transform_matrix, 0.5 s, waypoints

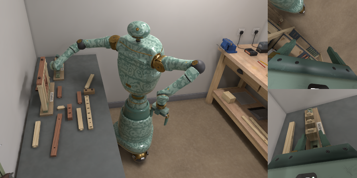R 376 -690 909, -50 -71 -50, -82 58 0, 44. L 310 422 928, 0 0 -100, 1 100 0, 110. Base. Camera 1326 963 2021, -64 -49 -60, -65 76 7
right matrix: -0.286 -0.818 -0.500 0.376 -0.412 0.576 -0.706 -0.690 0.865 0.004 -0.502 0.909; gripper: 0.044
left matrix: -1.000 0.005 0.003 0.310 0.005 1.000 0.004 0.422 -0.003 0.004 -1.000 0.928; gripper: 0.110
base: 0.000 0.000 0.000

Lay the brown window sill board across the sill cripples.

right matrix: -0.496 -0.759 -0.422 0.369 -0.583 0.651 -0.486 -0.680 0.643 0.005 -0.766 0.996
